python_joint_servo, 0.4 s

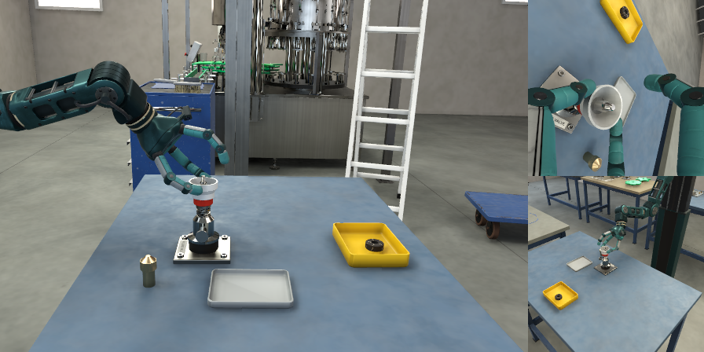R joints 12 22 86 30 -77 51, 661 -79 163, 75 -25 -61, 4 -91 42, 65, tips 0 -36 152, 41 23 153, -34 20 153. Torso joints 807. Base. Camera 646 -929 416, 14 95 -28, 99 -14 3
arm.servo_j([0.202, 0.379, 1.499, 0.525, -1.352, 0.883])
arm.gripper.move(0.065)
arm.move_thumb(0.000, -0.036, 0.152)
arm.move_index(0.041, 0.023, 0.153)
arm.move_middle(-0.034, 0.020, 0.153)
torso.move(0.807)
base.move(0.000, 0.000, 0.000)

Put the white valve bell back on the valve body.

arm.gripper.move(0.064)
arm.move_thumb(0.000, -0.036, 0.153)
arm.move_index(0.041, 0.024, 0.153)
arm.move_middle(-0.033, 0.020, 0.153)
